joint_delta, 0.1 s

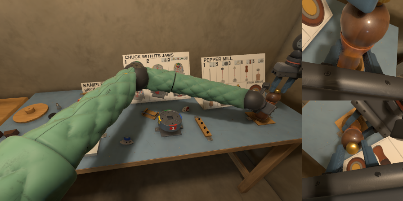R joints 84 62 -68 98 -91 106 35, 777 -460 1033, 0 0 -100, -1 100 0, 36. L joints 89 -2 -100 86 -146 36 -113, 778 -460 929, 51 -73 -46, -82 -57 0, 43. Torso joints 578. Base. Head 12 36. Camera 148 12 1353, 79 17 -59, 21 -98 -1

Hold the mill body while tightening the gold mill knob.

R498499503500499503210500 L499498496497502500498490 B500500500
